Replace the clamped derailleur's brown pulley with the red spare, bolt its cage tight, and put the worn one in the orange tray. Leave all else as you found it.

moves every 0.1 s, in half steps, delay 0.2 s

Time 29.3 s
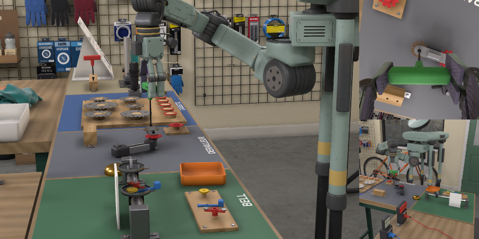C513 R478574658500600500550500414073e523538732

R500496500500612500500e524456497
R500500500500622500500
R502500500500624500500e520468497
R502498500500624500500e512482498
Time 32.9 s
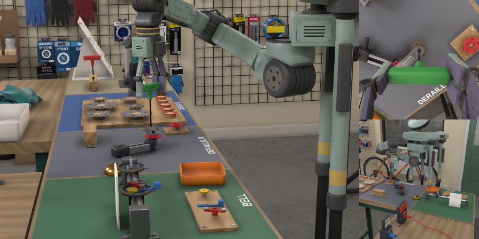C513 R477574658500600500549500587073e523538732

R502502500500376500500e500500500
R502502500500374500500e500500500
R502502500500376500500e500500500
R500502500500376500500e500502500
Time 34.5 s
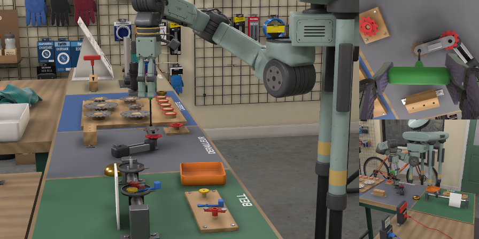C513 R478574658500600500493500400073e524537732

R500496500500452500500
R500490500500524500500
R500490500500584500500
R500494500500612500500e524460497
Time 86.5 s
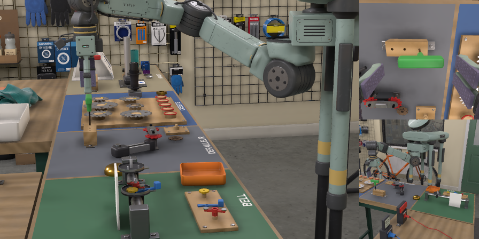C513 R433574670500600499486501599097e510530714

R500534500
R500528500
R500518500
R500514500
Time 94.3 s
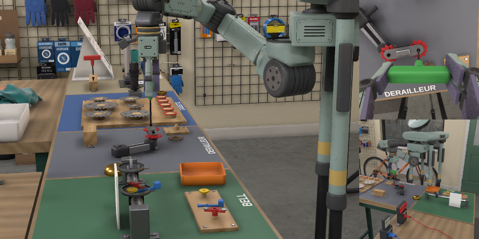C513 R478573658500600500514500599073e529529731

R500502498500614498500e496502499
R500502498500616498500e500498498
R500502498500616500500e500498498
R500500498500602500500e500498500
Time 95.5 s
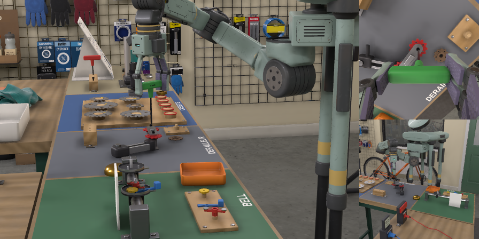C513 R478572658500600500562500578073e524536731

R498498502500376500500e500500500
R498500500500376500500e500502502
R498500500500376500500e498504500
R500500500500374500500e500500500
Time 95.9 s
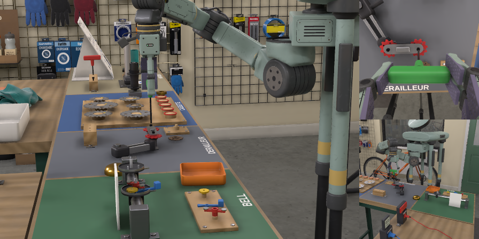C513 R478572658500600500479500598073e524536731

R498500500500376500500e504492499
R498500498500374500500e498504500
R500500498500378500500e498504500
R500500498500376498500e500498500
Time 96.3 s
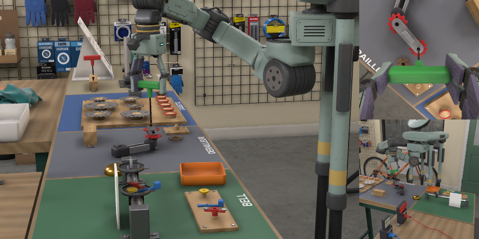C513 R477572658500600501410500544073e524536731

R500500500500374498500e500498500
R500500498500374500500e500498500
R500500498500378500500e500500500
R500498498500376500500e498502498
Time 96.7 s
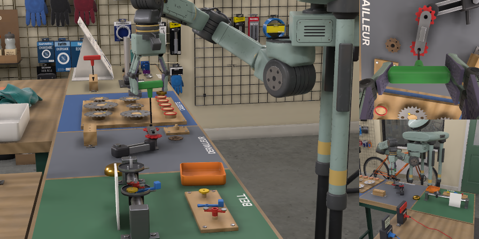C513 R477572658500600500409500458073e523536731

R500500498500376500500e500500500
R502500500500376500500e498502500
R502500500500374500500e498504500
R502502500500378500500e504496501
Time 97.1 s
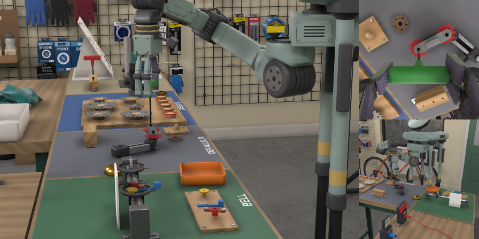C513 R477572657500600500475500403073e523536731

R500506500500404500500e502498500
R502510500500432500500
R500508500500462500500
R500504500
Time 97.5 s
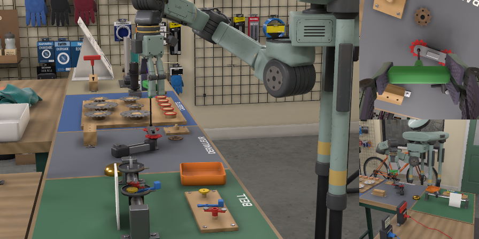C513 R478573657500600500550500414073e523536731

hold
R500502500500500500500
hold
R500502500500508500500
R500502500500550500500
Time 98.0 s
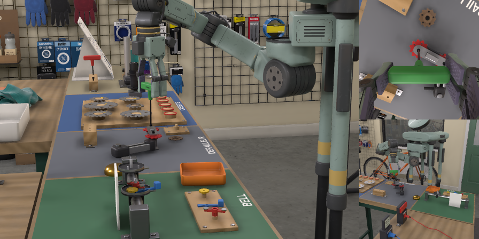C513 R478574657500600500560500420073e522539731

R498502500500596500500e526454498
R498502500500620500500
R498502500500626500500e524458495
R498502502500626500500e514476496
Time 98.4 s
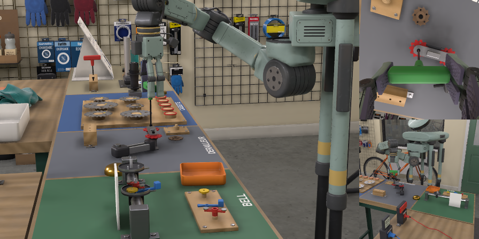C513 R478574657500600500530500405073e525534731

R498502502500624500500e504494499
R500502502500624500500e498506502
R500502502500624500500e504496499
R500502502500624500500e504494499
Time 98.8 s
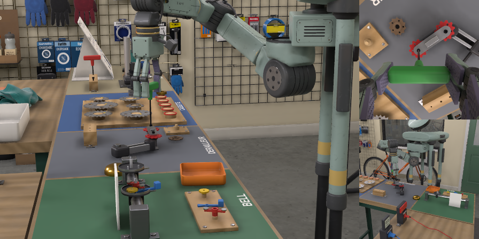C513 R477574657500600500444500417073e528528731

R500502502500626500500e500500500
R502502502502622500500e500498500
R502502502500626498500e500498498
R502502502500626500500e498504500
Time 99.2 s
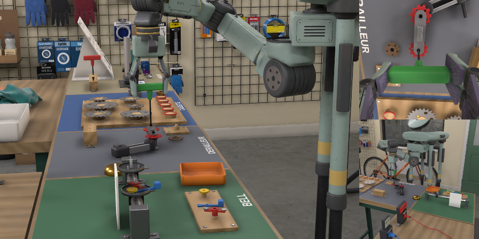C513 R477574658500600500400500491073e529528731

R502502500500624498500e500500500
R502502500502626498500e500496498
R502502500500624498500e498502500
R502502500500624500500e498504500
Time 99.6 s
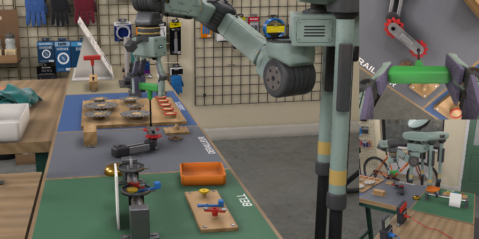C513 R478574658499600500432500573073e529528731

R502502500500626500500e500498498
R502502498500624498500e498500498
R502502498500624498500e496504499
R502502498500626498500e497498496
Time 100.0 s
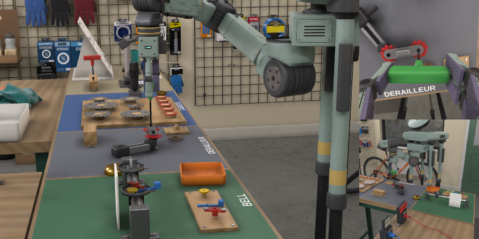C513 R478574658499600500514500599073e529528731

R502502498500624500500e500498498
R500502498500622500500e496504501
R500500498500614498500e500498498
R500496500500548498500
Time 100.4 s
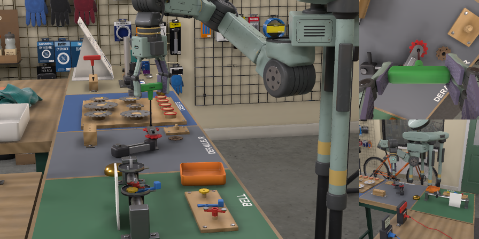C513 R478574658500600500586500551073e529527731

R502490500500474500500
R502490500500418500500
R500496500500390498500e475540506
R498500502500378500500
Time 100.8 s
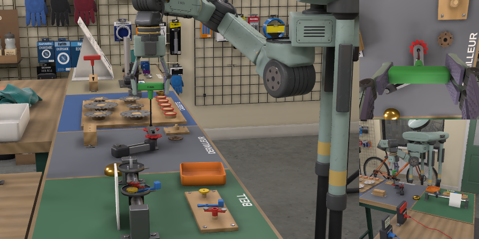C513 R478573658500600500599500517073e529528731

R498500502500378500500e486524502
R498500502500376500500e496508501
R498500500500378500500e498504500
R498500500500376500500e500500500
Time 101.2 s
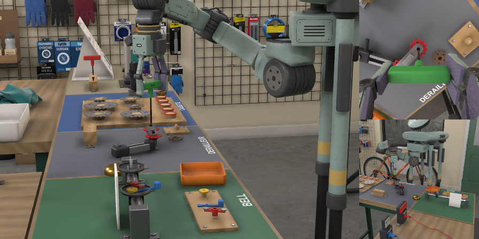C513 R478572658500600500553500585073e524536732

R500500500500374500500e500500500
R500498500500376500500e500502502
R498500500500376500500e502496500
R498500500500376500500e498504500
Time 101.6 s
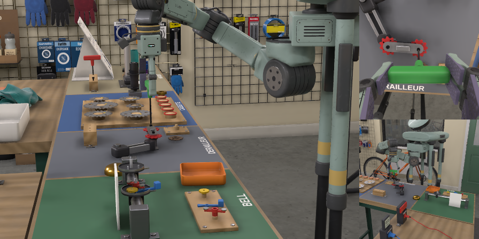C513 R478572658500600500468500595073e524536731

R500500500500376500500e498504500
R500500500500376500500e502496500
R498500500500374500500e502494498
R500500498500376500500e498500498
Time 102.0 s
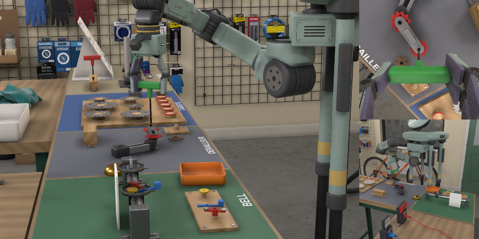C513 R478572658500600500406500535073e523537731

R500500498500376500500e498500498
R500500498500376500500e496504499
R500500498500374500500e500498498
R500500498500376500500e498500498
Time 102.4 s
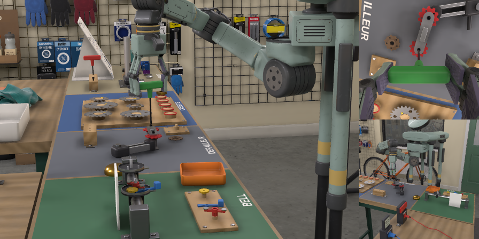C513 R477572658500600500414500449073e523536731

R502498500500376500500e495502497
R502498500500374500500e500500500
R502500500500380500500e494510499
R502506500500402500500e492514499
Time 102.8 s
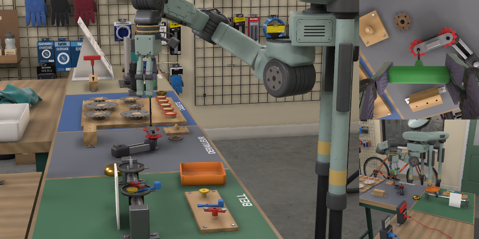C513 R477572657500600500487500401073e523537731

R500512500500430500500e500502500
R500510500500462500500e506492501
R500504500500486500500e504492499
hold
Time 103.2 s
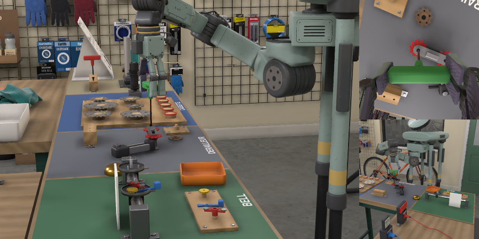C513 R478573657500600500554500416073e522538731

hold
R500502500500550500500
R500502500500600500500
R498502500500624500500e533440493
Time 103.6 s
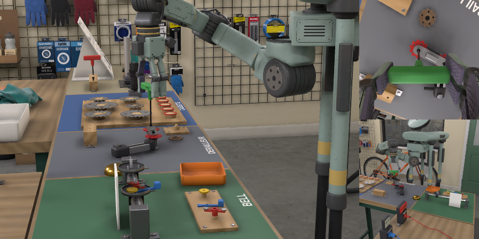C513 R478574657500600500559500420073e523537731

R498502500500626500500e522462495
R498502502500624500500e508488497
R500502502500624500500e502498500
R500502502500624500500e500502502
